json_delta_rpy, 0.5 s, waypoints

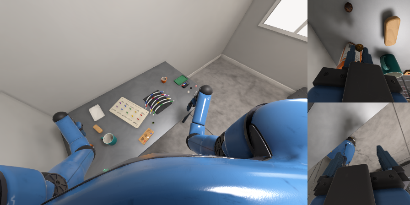R 429 -419 179, 0 0 -100, 0 -100 0, 94. L 422 486 99, -24 -6 -97, 27 -96 -1, 21. Base. Camera 98 -14 907, 52 -11 -84, -21 -98 0

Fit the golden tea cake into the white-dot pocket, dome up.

{"right": {"position": {"x": 0.5, "y": -0.4, "z": -0.4}}, "left": {"position": {"x": 48.1, "y": -183.2, "z": -7.1}, "rotation": {"roll": 0.2, "pitch": -1.6, "yaw": -0.9}, "grip": 0.16}, "base": {"forward": 0.1, "left": -0.1, "turn_left": 0.0}}
